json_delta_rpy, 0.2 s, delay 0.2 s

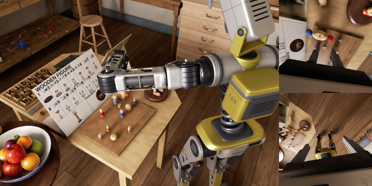R 392 -94 546, 0 0 -100, 0 -100 0, 110. L 401 411 128, 0 -1 -100, -74 -68 1, 37. Base. Camera -551 577 983, 70 -20 -68, -27 -96 0

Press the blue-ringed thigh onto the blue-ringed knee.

{"left": {"position": {"x": -0.5, "y": 9.4, "z": -6.8}}}
